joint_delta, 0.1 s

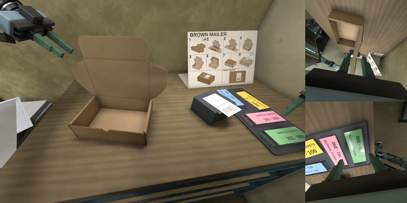R joints 135 80 -84 96 -76 104 -78, 455 -480 78, -2 18 -98, -99 -14 0, 76. L joints 145 36 -84 42 -44 107 -74, 617 278 253, -9 -70 -71, 99 -14 1, 32. Torso joints 283. Base. Head -1 40. Camera 236 -2 354, 77 -1 -64, -2 -100 0

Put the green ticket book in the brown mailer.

R478518493530495469510500 L475527490600511429528500 B500500500 E500499
